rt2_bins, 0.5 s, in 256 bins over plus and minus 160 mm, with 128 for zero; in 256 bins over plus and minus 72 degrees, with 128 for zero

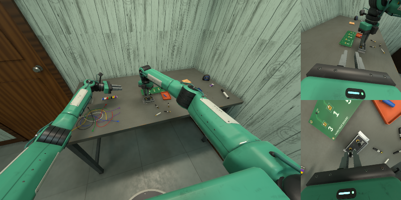R 804 -125 71, -1 0 -100, -59 -81 0, 15. L 841 78 140, 23 -91 -34, -97 -24 -1, 24. Camera 140 -18 590, 74 -16 -66, -21 -98 0

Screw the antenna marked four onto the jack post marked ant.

0 128 129 127 128 128 234 220 128 128 128 128 128 128 200
